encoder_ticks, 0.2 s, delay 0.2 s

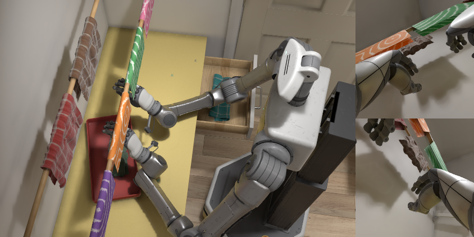R joints 27 4 -35 76 -118 -53 113, 704 8 1002, 99 -14 2, -1 9 100, 34, tips 14 26 134, 24 76 135, 7 76 135, -11 76 131. L joints 20 38 -38 94 -109 -50 134, 669 183 1003, 100 -8 3, 4 9 -100, 34, tips 14 -26 134, 25 -76 135, 7 -76 135, -12 -76 131. Torso joints 700. Base. Camera 190 785 2441, 15 -45 -88, -95 -32 0
2351,2092,1655,2909,700,1449,3335,34,14,26,134,24,76,135,7,76,135,-11,76,131,2273,2483,1618,3116,813,1478,3578,34,14,-26,134,25,-76,135,7,-76,135,-12,-76,131,700,0,0,2048

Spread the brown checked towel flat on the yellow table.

2349,2091,1654,2914,699,1449,3332,34,14,26,134,24,76,135,7,76,135,-11,76,131,2271,2484,1619,3121,814,1477,3577,34,15,-26,134,24,-75,135,7,-76,135,-12,-76,131,700,22,-1,2041
